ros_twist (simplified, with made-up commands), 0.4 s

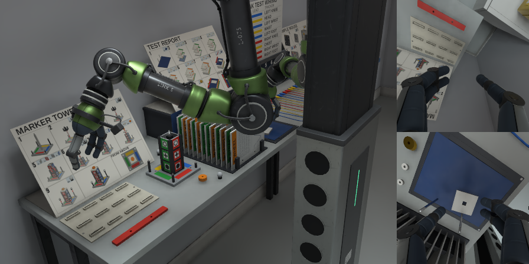R 341 -373 66, 9 -4 -100, -81 -59 -5, 64, tips 0 -41 146, 12 40 147, -12 40 147. L 329 467 263, 29 11 -95, -35 94 0, 49, tips 0 34 145, 12 -33 147, -12 -33 147. Base. Camera -462 914 715, 61 -67 -43, -76 -65 -6

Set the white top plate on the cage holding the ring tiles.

right_twist: {linear: {x: -0.004, y: 0.018, z: -0.040}, angular: {x: 0.10, y: 0.15, z: -0.63}}
right_gripper: {position: 0.065}
right_thumb: {thumb_x: 0.000, thumb_y: 0.000, thumb_z: 0.000}
right_index: {index_x: 0.000, index_y: 0.000, index_z: 0.000}
right_middle: {middle_x: 0.000, middle_y: 0.000, middle_z: 0.000}
left_twist: {linear: {x: 0.000, y: 0.000, z: 0.000}, angular: {x: 0.00, y: 0.00, z: 0.00}}
left_gripper: {position: 0.049}
left_thumb: {thumb_x: 0.000, thumb_y: 0.000, thumb_z: 0.000}
left_index: {index_x: 0.000, index_y: 0.000, index_z: 0.000}
left_middle: {middle_x: 0.000, middle_y: 0.000, middle_z: 0.000}
cmd_vel: {linear: {x: 0.000, y: 0.000}, angular: {z: 0.000}}
